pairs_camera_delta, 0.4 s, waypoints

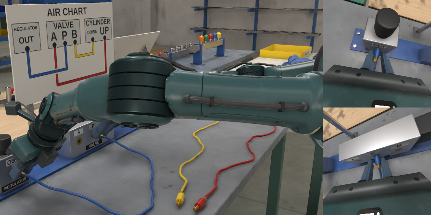R -174 73 1064, -62 67 41, 49 -7 87, 23. L -312 141 839, -55 64 53, 50 -25 83, 23. Base. Camera 433, 0 -96 -29

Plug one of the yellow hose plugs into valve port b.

R: position x=+20 y=-20 z=-6 rotation rx=+0.2 ry=-0.1 rz=+0.5 grip=+10 | L: position x=+20 y=-18 z=-13 rotation rx=+0.0 ry=-4.9 rz=-1.1 grip=+10 | base forward=+0 left=+0 turn_left=+0.0
